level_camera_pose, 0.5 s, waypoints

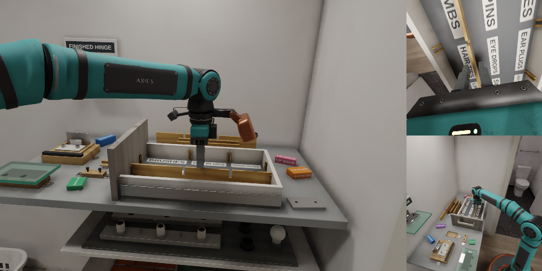R 2 316 691, 2 100 0, 8 0 100, 22. Base. Camera 398, 1 32 95, 100 -3 0
R501579423502600500508500600022 B500500500

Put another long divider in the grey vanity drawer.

R502559444502600503508496600039
